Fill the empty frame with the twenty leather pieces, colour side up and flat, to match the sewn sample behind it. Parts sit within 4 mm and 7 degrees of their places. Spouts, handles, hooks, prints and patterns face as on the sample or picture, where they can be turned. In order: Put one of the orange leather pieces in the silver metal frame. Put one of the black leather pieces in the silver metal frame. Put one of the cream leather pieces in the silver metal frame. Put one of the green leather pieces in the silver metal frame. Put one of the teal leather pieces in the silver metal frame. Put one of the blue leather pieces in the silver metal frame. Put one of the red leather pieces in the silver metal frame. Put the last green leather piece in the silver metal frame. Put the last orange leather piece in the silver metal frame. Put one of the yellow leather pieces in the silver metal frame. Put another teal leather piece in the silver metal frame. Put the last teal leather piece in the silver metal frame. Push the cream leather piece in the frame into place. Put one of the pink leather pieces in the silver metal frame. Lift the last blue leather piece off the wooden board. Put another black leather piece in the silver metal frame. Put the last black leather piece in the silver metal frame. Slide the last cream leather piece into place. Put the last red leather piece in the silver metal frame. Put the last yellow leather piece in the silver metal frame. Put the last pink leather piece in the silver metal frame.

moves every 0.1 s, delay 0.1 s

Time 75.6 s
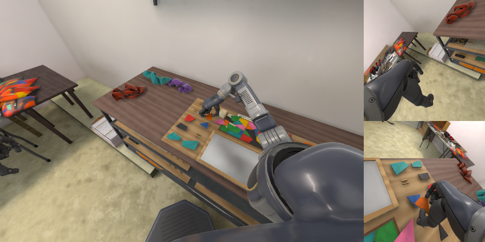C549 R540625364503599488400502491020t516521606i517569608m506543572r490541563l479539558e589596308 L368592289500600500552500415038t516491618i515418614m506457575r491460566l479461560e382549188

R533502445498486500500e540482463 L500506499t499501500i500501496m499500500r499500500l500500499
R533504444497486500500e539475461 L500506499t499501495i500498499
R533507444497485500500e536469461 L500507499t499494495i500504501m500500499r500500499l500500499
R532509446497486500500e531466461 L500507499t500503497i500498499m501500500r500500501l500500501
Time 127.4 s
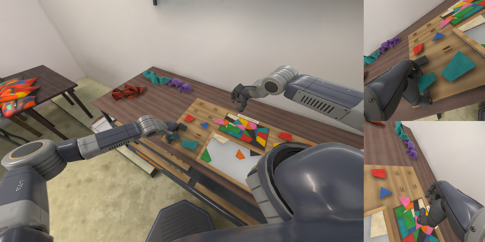C549 R565599361500600500485500599018t517523606i517570608m506543574r490540566l478539559e618540273 L489638342510599495456500410028t516483607i516423607m506456574r490460565l478461559e404578282

Lt501495499i501505500
Lt500501499i500501499
Lm500500499r500500499
Lm500500498l500500499
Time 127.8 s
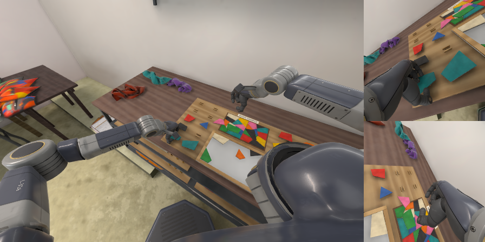C549 R565599361500600500485500599018t517523606i517570608m506543574r490540566l478539559e618540273 L489639342510599495456500410023t517480606i517428607m506456575r490460566l479461559e404578282

hold
L499497499r500500499e500495502
L499494499
L500492498
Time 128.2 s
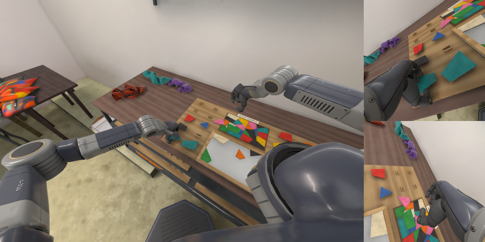C549 R565599361500600500485500599018t517523606i517570608m506543574r490540566l478539559e618540273 L489638342510599495456500410024t516481606i517429607m506456573r490460565l478461558e403576282

L500490498
L499489499t500496501i500503501m500500502r500500502l501500501
L499489499
L500490499r500500501
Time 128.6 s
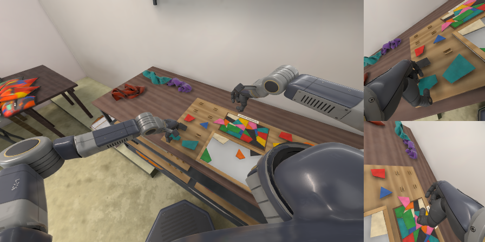C549 R565599361500600500485500599018t517523606i517570608m506543574r490540566l478539559e618540273 L489634342510599495456500410021t516479607i517430608m506456574r490460566l479461559e403574283

L500491499t501496500
Lt500500499i500501499m500500499r500500499
Lt500500499m500500499r499500500
Lr500500499
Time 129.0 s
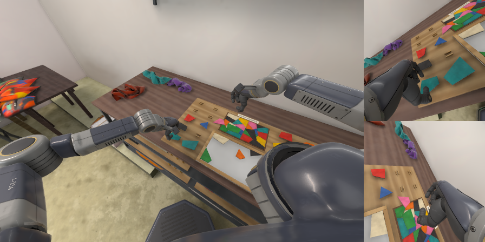C549 R565599361500600500485500599018t517523606i517570608m506543574r490540566l478539559e618540273 L489631342510599495456500410017t516476606i517432608m506456574r490460566l479461559e403573283

Lm500500499l500500499
R496500498500497500500t500493501i499508500 L497496497
R489502496500490500500t499492501 L491489495500499500500
R480505494500482499500i499506500 L480484491500497501500i500498500m500500501r500500501l500500501
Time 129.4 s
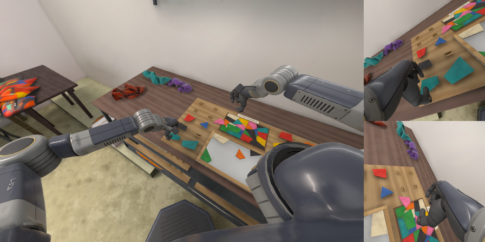C549 R563599361500600500478500598027t516518607i516577608m506543574r490540566l478539559e618541273 L488629341510599495457500410017t516477606i517432607m506456573r490460565l479461558e401572282

R470508491500473499500 L467481485500496501500e475489481
R462511490499466499500e499520519 L456481481500495501500e469487472
R458512489499462498500e496523527 L450482478500493501500e465486464
R456514488499460498500e492526534 L447483477500492502500
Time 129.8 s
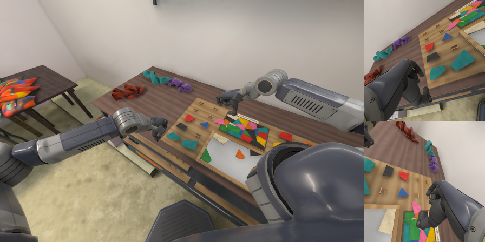C549 R548604357502600499435502576030t516516607i516578608m506543574r490540566l478539559e618550281 L470621334509600496464500407018t516477606i517430607m506456574r490460566l479461559e388567270

R456514488499459499500 L446485476500492502500
R457514489498459500500e483524541 L447486476499491502500
R457515489498459499500e477518545 L447487475499490502500
R456515488498459499500e471516547 L446487476500490502500
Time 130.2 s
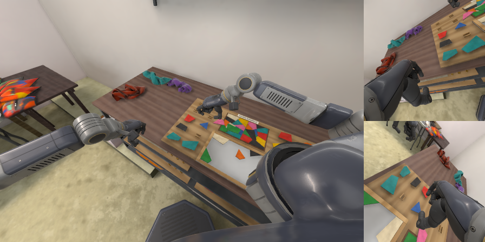C549 R531611353504600498405505532030t516516607i516578608m506543574r490540566l478539559e613559294 L450616325507600497476499403018t516477606i517430607m506456574r490460566l479461560e379564254

R456515488498459499500e466517546 L445487476500489502500
R457515489497459500500e457515547 L446487476499488502500
R458517489497459500500e452512544 L446488476499487501500
R458519488497460500500e445512541 L446489476500486501500
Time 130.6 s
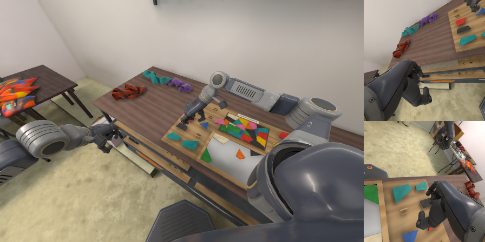C549 R510619347507600497408505462030t516516607i516578608m506543574r490540566l478539559e593566319 L423609313505600498496498400018t516477606i517430607m506456574r490460566l479461560e372558224

R458519489497460500500e439510537 L446489476500486502500
R461519490497461500500e437508530 L446488476499485502500
R467519491497465500500e439508522 L446489476499484502500
R475518492497472500500e448507514 L447489476500484502500
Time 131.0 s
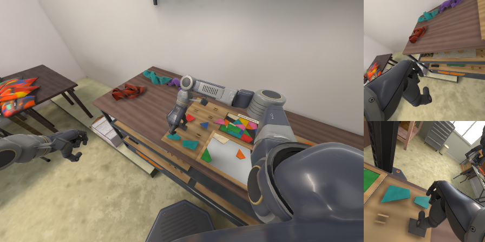C549 R495626344509600496439502421030t516516607i516578608m506543574r490540566l478539559e573569330 L402605304503600499516498401018t516477606i517430607m506456574r490460566l479461560e375556207

R484515495498480500500 L447489476500483502500
R493511497499487500500 L450489477500483502500
L456491479500484502500e509495481
R501501500 L464493484500486501500e506494488
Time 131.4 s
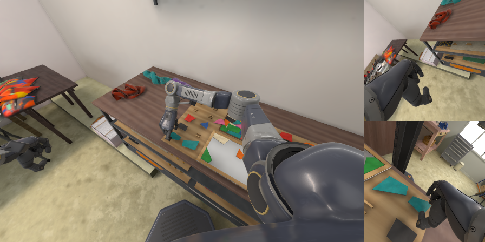C549 R489632342511599495462500407030t516516607i516578608m506543574r490540566l478539559e556572334 L379601294501600499540499409018t516477606i517430607m506456574r490460566l479461560e380555192

R501499500 L474494488500490501500e504496492
L484496492500494501500
L493498496
hold
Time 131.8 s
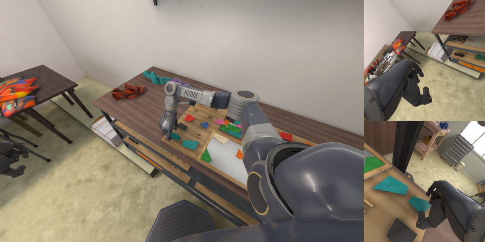C549 R489632342511599496462500407030t516516607i516578608m506543574r490540566l478539559e555572334 L368599289501600500552499415018t516477606i517430607m506456574r490460566l479461560e382553188

hold
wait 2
R502500499 L503499500
R503500500 L504500500
hold
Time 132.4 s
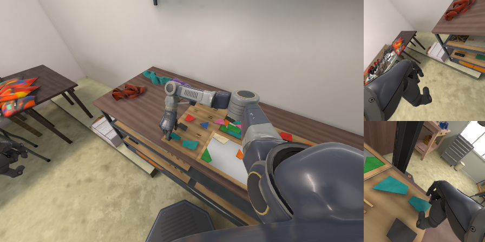C549 R489632342511599496462500407030t516516607i516578608m506543574r490540566l478539559e556572334 L369599289500600500552499415018t516477606i517430607m506456574r490460566l479461560e382553188

hold
hold
R501505499500499500500
R501510499
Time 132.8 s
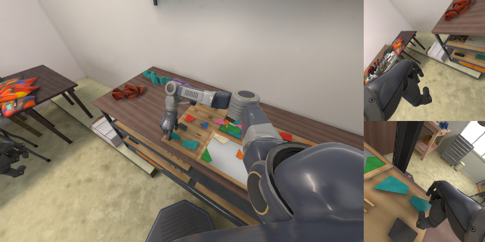C549 R489633342511599496462500407030t516516607i516578608m506543574r490540566l478539559e556573334 L369599289500600500552499415018t516477606i517430607m506456574r490460566l479461560e382553188

R501512499
R501512499500500501500
R501509499
R501504499
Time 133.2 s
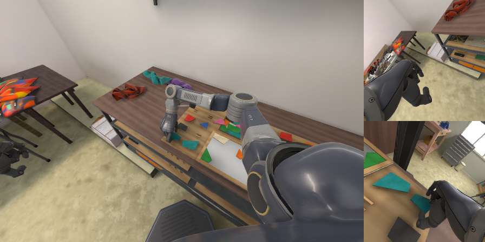C549 R489638342510599496463500407030t516516607i516578608m506543574r490540566l478539559e555575333 L369599289500600500552499415018t516477606i517430607m506456574r490460566l479461560e382553188

R501501499
hold
Rt501508499i501492500
Rt500502500i500499500r500500499
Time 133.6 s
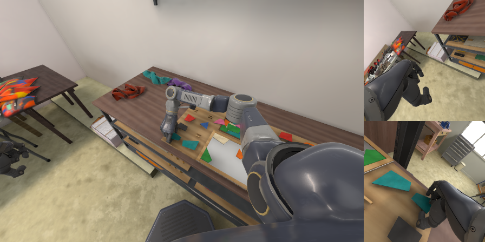C549 R489639342510599496463500407028t516517607i516576608m506543574r490540566l478539559e555576333 L369599289500600500552499415018t516477606i517430607m506456574r490460566l479461560e382553188

Ri500499500m500500499
Rt501503500i501495500m500501500
Ri501495500m500501500r500500501
Rt501504499i501495500m500500501
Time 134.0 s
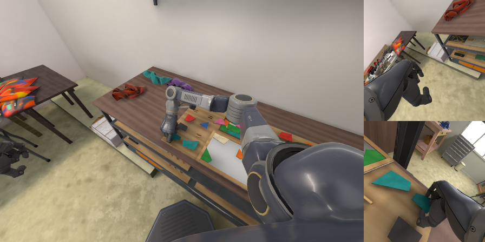C549 R489639342510599496463500407022t517521607i517572608m506544574r490540566l478539559e555576333 L369599289500600500552499415018t516477606i517430607m506456574r490460566l479461560e382553188

Rt500499499i500500499m500499500r499500500
Rt499498499m500499499r500500499l501500499
Rm500500498
Rt500501500r500500499
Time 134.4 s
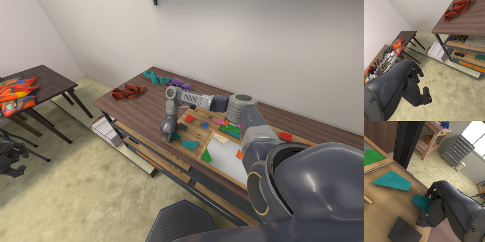C549 R489639342510599496463500407023t516520606i517572607m506543574r490540566l479539559e555576333 L369599289500600500552499415018t516477606i517430607m506456574r490460566l479461560e382553188

R501499500t500501500i500499500r500500499
R501496499
R501493499
R502491499e500493502
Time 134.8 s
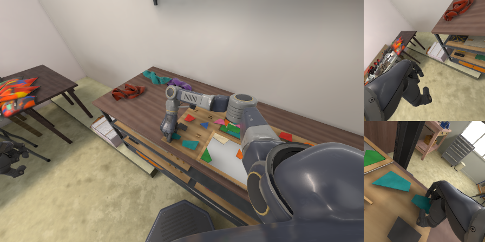C549 R489638342510599496463500407022t516520606i517571607m506544573r490540565l479539558e555575333 L369599289500600500552499415018t516477606i517430607m506456574r490460566l479461560e382553188

R501490500
R501489500
R501489499
R501491499
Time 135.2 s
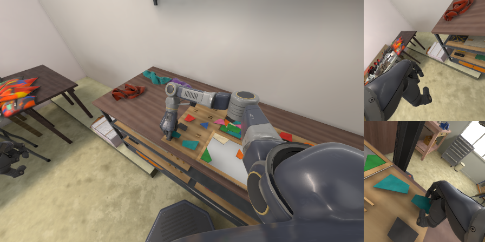C549 R489633342510599496463500407022t516520606i517571607m506544573r490540565l479539558e556572334 L369599289500600500552499415018t516477606i517430607m506456574r490460566l479461560e382553188

R501493499
hold
hold
hold
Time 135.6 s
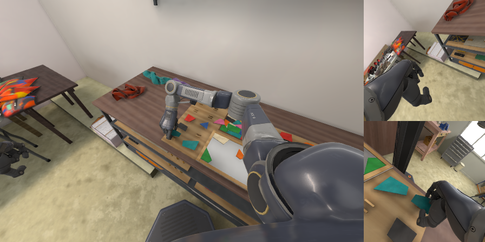C549 R489631342510599496463500407022t516520606i517571607m506544573r490540565l479539558e556572334 L369599289500600500552499415018t516477606i517430607m506456574r490460566l479461560e382553188

R501499500501507500500
R501497500501515501500
R502496500501524502500e528502494
R503495500501532502500e537502490
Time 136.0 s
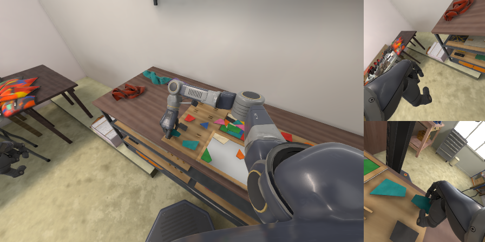C549 R489630342508600495444500417022t516520606i517571607m506544573r490540565l479539558e563572332 L369599289500600500552499415018t516477606i517430607m506456574r490460566l479461560e382553188

R503494501500538502500e541503486
R503493502500540503500e541503483
R503494502500541502500e539502481
R502494502499542502500e535499481
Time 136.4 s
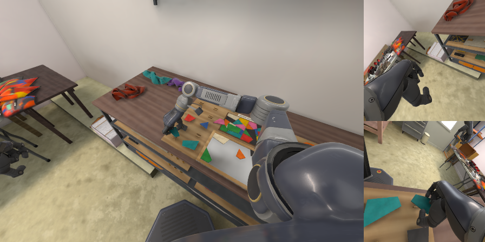C549 R490628343502600493410499456022t516520606i517571607m506544573r490540565l479539558e577573327 L369599289500600500552499415018t516477606i517430607m506456574r490460566l479461560e382553188

R502495503497542502500e529492484
R503495504497541502500e524484487
R503496504497539501500e518479491
R503497504496537501500e509477496
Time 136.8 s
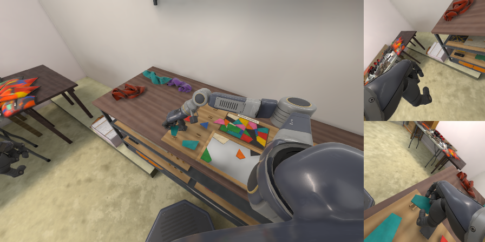C549 R490626345495599491401497517022t516520606i517571607m506544573r490540565l479539558e590569320 L369599289500600500552499415018t516477606i517430607m506456574r490460566l479461560e382553188

R502498504495534501500e505478499
R502499504495532501500
R502500503496527500500
R501500502497520500500
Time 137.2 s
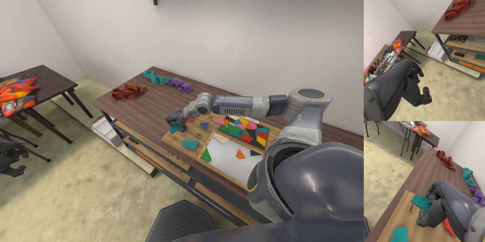C549 R491625347489599488422498562022t516520606i517571607m506544573r490540565l479539558e593560319 L369599289500600500552499415018t516477606i517430607m506456574r490460566l479461560e382553188

R501500501498512500500
hold
hold
hold
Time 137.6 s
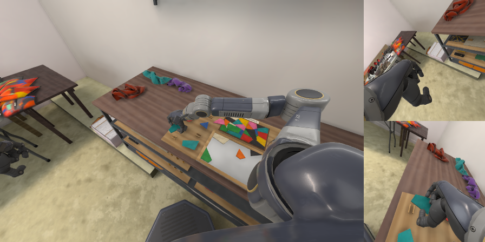C549 R491625347487598487431500573022t516520606i517571607m506544573r490540565l479539558e592561320 L369599289500600500552499415018t516477606i517430607m506456574r490460566l479461560e382553188

hold
Rt501501500 B500500499
B500500493
B500500484
B500500474
Rt499500500 B500500464
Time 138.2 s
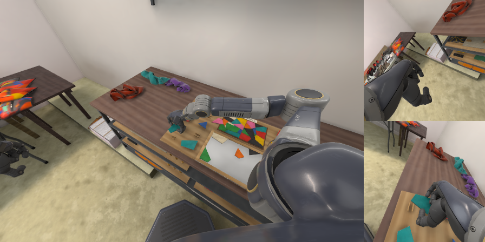C549 R491625347487598487431500573022t517521606i517571607m506544573r490540565l479539558e592561320 L369599289500600500552499415018t516477606i517430607m506456574r490460566l479461560e382553188

B500500455
B500500446
B500500439
B500500434
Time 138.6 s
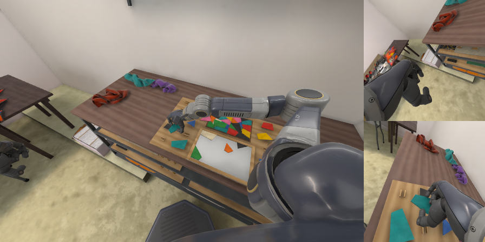C549 R491626347487598487431500573022t516521607i517571607m506544573r490540565l479539558e595561318 L369599289500600500552499415018t516477606i517430607m506456574r490460566l479461560e381553191

B500500429
B500500425
B500500422
B500500421
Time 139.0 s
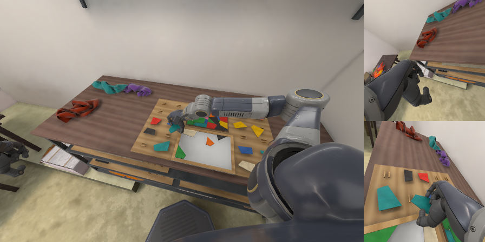C549 R491626347487598487431500573022t516521607i517571607m506544573r490540565l479539558e592561320 L369599289500600500552499415018t516477606i517430607m506456574r490460566l479461560e382553188

B500500421
B500500423
B500500426
B500500430
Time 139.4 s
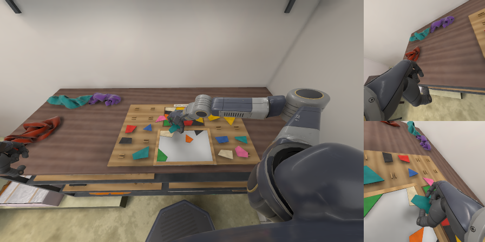C549 R491626347487598487431500573022t516521607i517571607m506544573r490540565l479539558e595561317 L369599289500600499552499415018t516477606i517430607m506456574r490460566l479461560e381553191

B500500436
B500500442
B500500450
B500500458
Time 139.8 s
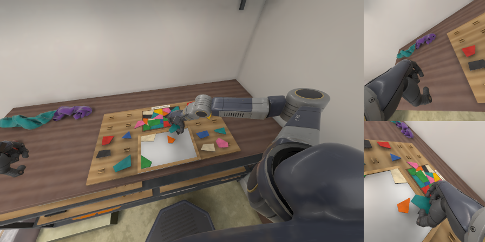C549 R491626347487598487431500573022t516521607i517571607m506544573r490540565l479539558e594561318 L369599289500600499552499415018t516477606i517430607m506456574r490460566l479461560e381553190

B500500467
B500500476
B500500487
hold
